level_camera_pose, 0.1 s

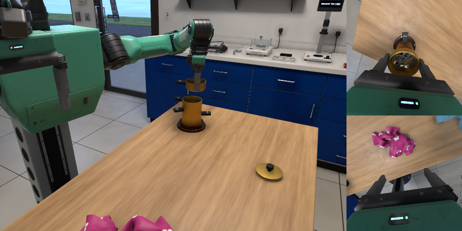R -231 168 361, 0 100 0, -66 0 -75, 110. L 98 313 948, -1 100 -1, -14 -1 -99, 80. Base. Camera 497, 0 43 90, 100 0 0
R442542340500600500434500425110 L525578487499600499486499401080 B500500500

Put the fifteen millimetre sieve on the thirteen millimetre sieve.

L523580486499600500486500401060
